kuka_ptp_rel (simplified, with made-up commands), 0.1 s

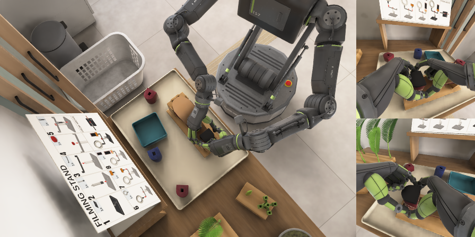R joints 77 14 -78 80 -139 60 -81, 628 72 82, 15 56 -81, 96 -26 0, 70, tips 15 5 124, 24 89 125, 6 90 125, -10 41 66, -21 39 60. L joints 64 30 -47 69 88 -60 22, 628 84 110, -18 -68 -71, -96 26 -1, 43, tips 15 -7 125, 15 -86 125, 6 -43 74, -10 -40 66, -22 -39 59. Torso joints 294. Camera 872 275 1267, -19 -27 -94, -60 79 -11

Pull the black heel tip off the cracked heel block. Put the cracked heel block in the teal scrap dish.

R: PTP_REL {A1 -0.03, A2 0.03, A3 -0.02, A4 -0.01, A5 -0.01, A6 -0.06, A7 -0.01}
R: GRIP(69.8)
L: PTP_REL {A1 0.00, A2 -0.01, A3 -0.02, A4 0.09, A5 -0.05, A6 0.02, A7 0.11}
L: GRIP(42.5)
